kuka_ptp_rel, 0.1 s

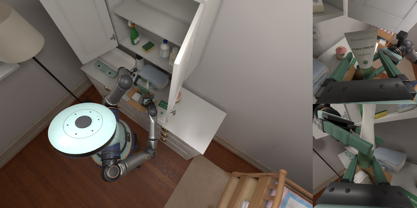R joints 58 -16 -63 83 -102 43 -5, 306 341 1169, -17 96 -21, 94 9 -34, 38. L joints 149 -7 105 138 85 102 -125, 341 335 1217, 78 -45 -43, -32 -89 34, 80. Torso joints 416. Camera 318 -284 2202, 6 43 -90, 99 -15 -1

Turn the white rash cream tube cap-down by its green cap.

R: GRIP(33.3)
L: PTP_REL {A1 1.28, A2 1.16, A3 -2.96, A4 -0.81, A5 -3.33, A6 0.98, A7 -0.23}
